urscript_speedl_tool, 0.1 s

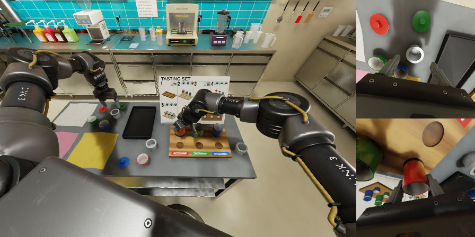R 11 577 439, -26 91 32, -77 0 -63, 57. L -424 545 587, 1 100 0, 100 -1 -6, 80. Base. Head 20 49. Camera 652, 0 75 66, 100 0 0

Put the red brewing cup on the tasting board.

speedl(in_tool([0.010, 0.000, 0.027, 0.00, 0.00, 0.00]), a=5) # right
rq_move(132) # right
speedl(in_tool([0.000, 0.000, 0.000, 0.00, 0.00, 0.00]), a=5) # left
rq_move(70) # left
set_base([0.000, 0.000, 0.00])
set_head([0.00, 0.00])
